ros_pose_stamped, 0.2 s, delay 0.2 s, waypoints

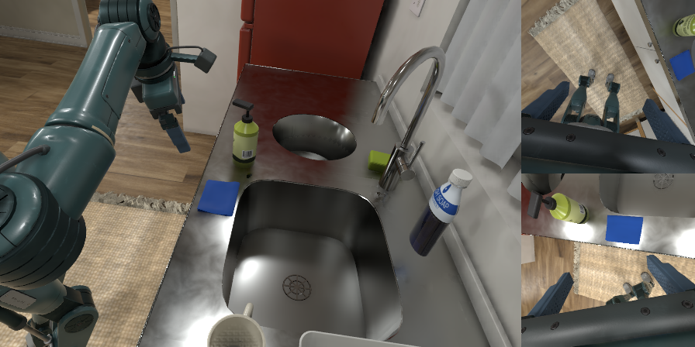R 390 -308 1124, 37 12 -92, -41 -87 -27, 110. L 416 -10 1253, 0 0 -100, 0 -100 0, 110. Camera 140 -799 1450, 54 56 -63, 77 -63 10
right_pose: {position: {x: 0.3897, y: -0.3082, z: 1.1244}, orientation: {x: -0.952, y: 0.232, z: -0.169, w: 0.103}}
right_gripper: {position: 0.1100}
left_pose: {position: {x: 0.4165, y: -0.0103, z: 1.2529}, orientation: {x: -1.000, y: 0.000, z: 0.000, w: 0.001}}
left_gripper: {position: 0.1100}

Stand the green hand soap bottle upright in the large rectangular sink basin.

right_pose: {position: {x: 0.5157, y: -0.2710, z: 1.1403}, orientation: {x: -0.932, y: 0.355, z: -0.057, w: 0.042}}
left_pose: {position: {x: 0.4163, y: -0.0093, z: 1.2531}, orientation: {x: -1.000, y: -0.001, z: 0.000, w: 0.000}}
